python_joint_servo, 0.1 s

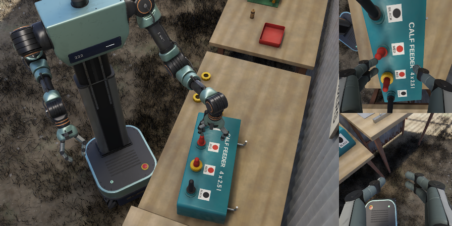R joints -45 0 132 -1 -47 91, 331 -239 231, 64 -1 -77, -1 -100 0, 42, tips 0 -31 146, 12 29 147, -12 29 147. L joints 24 16 82 15 -106 -142, 536 345 260, 0 0 -100, 76 65 0, 75, tips 0 46 145, 12 -46 146, -12 -45 146. Torso joints 917. Base. Camera 1270 -200 1685, -53 24 -81, 45 89 -3
right.servo_j([-0.781, 0.003, 2.297, -0.010, -0.816, 1.593])
right.gripper.move(0.042)
right.move_thumb(0.000, -0.031, 0.146)
right.move_index(0.012, 0.029, 0.147)
right.move_middle(-0.012, 0.029, 0.147)
left.servo_j([0.421, 0.272, 1.423, 0.260, -1.846, -2.473])
left.gripper.move(0.075)
left.move_thumb(0.000, 0.046, 0.145)
left.move_index(0.012, -0.046, 0.146)
left.move_middle(-0.012, -0.045, 0.146)
torso.move(0.917)
base.move(0.000, 0.000, 0.000)

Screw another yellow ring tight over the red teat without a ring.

right.move_index(0.012, 0.029, 0.146)
left.servo_j([0.384, 0.339, 1.475, 0.330, -1.862, -2.238])
left.gripper.move(0.076)
left.move_thumb(0.000, 0.047, 0.145)
left.move_middle(-0.012, -0.046, 0.146)
